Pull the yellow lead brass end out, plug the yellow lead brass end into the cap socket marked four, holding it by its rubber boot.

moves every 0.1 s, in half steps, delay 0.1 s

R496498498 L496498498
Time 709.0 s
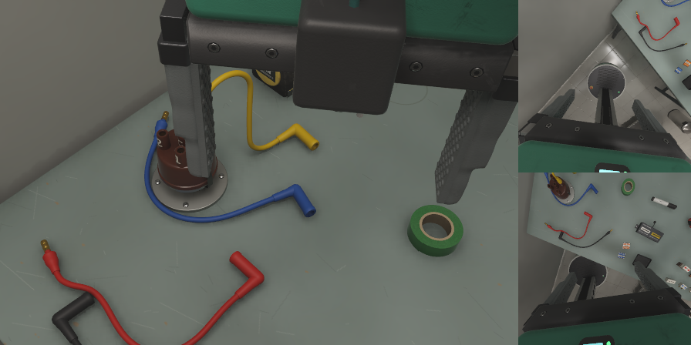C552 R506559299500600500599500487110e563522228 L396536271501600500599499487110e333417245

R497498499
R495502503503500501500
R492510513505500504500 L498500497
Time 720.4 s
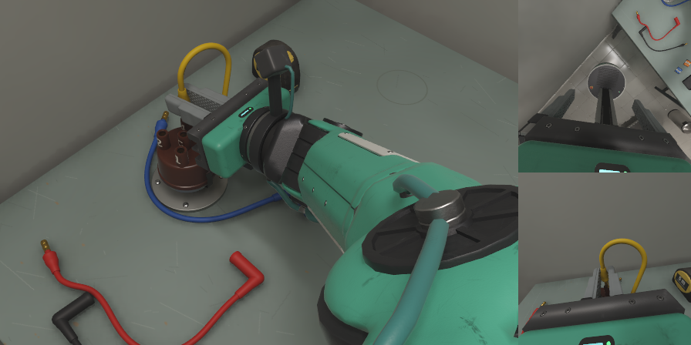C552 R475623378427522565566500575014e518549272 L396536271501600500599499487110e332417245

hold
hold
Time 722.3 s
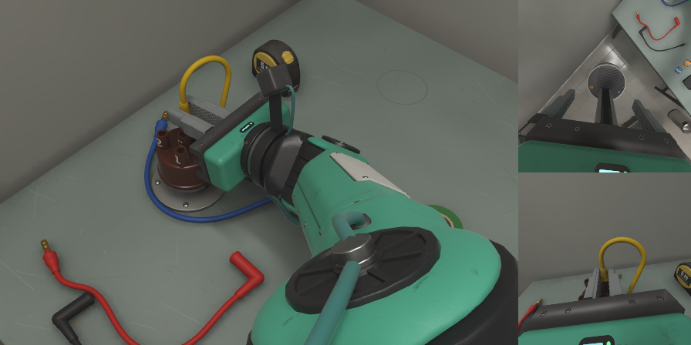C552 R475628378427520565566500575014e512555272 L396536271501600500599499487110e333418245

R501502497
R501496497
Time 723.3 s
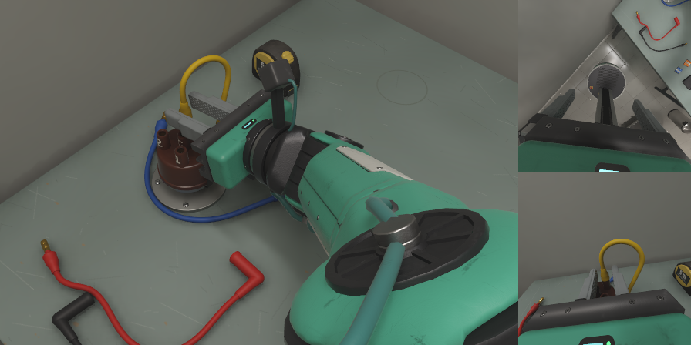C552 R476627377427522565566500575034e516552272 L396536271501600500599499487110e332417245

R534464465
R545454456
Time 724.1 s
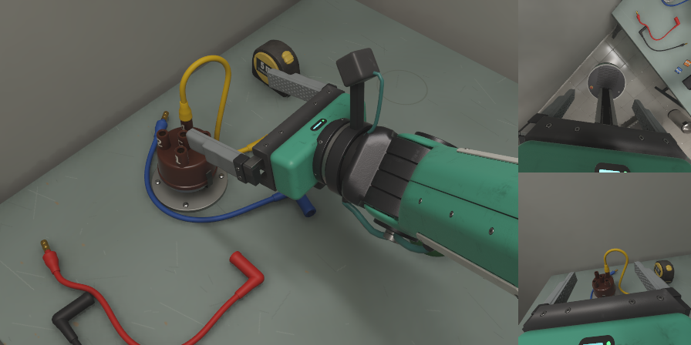C552 R492611363427523565567500575110e541535260 L396536271501600500599499487110e332418245

Re496500505
hold
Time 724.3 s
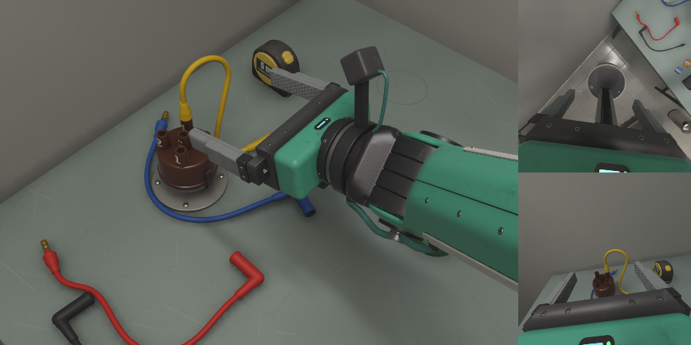C552 R493611363427523565566500575110e542534259 L396536271501600500599499487110e332417245

hold
hold
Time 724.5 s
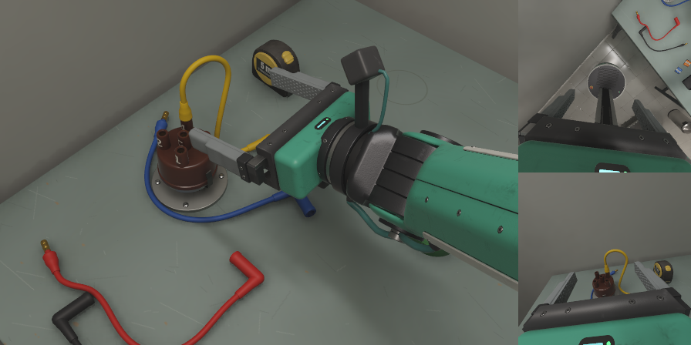C552 R493611363427523565566500575110e542534259 L396536271501600500599499487110e332418245

hold
R496498498
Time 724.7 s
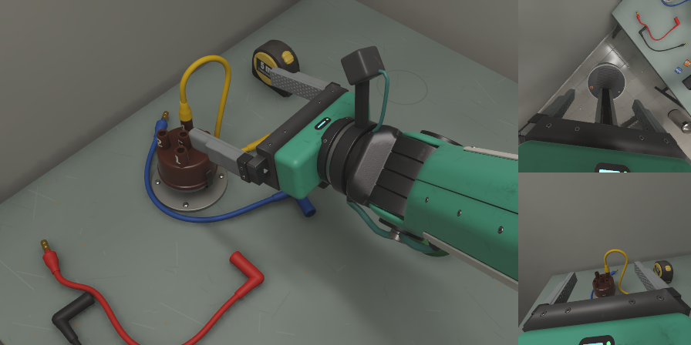C552 R493611363427523565566500575110e542534259 L397536271501600500599499487110e332417245

hold
R496498498
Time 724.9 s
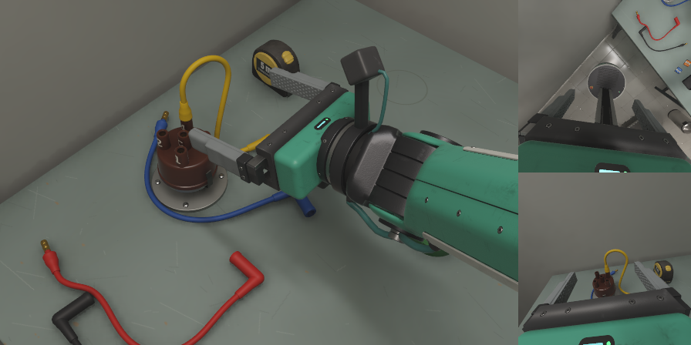C552 R492611363427523564566500575110e541534259 L396536271501600500599499487110e332417245

hold
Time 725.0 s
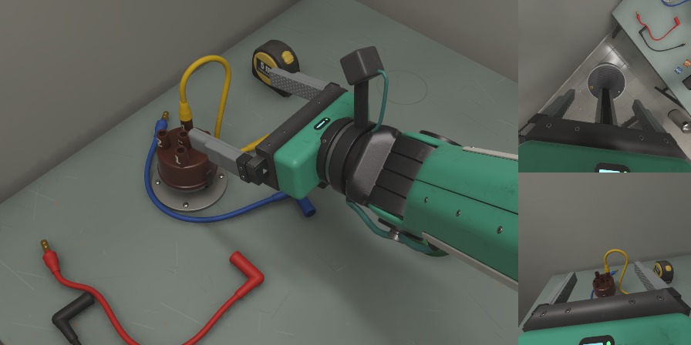C552 R492611363427523564566500575110e541534259 L396536271501600500599499487110e332417245

hold
hold
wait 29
done
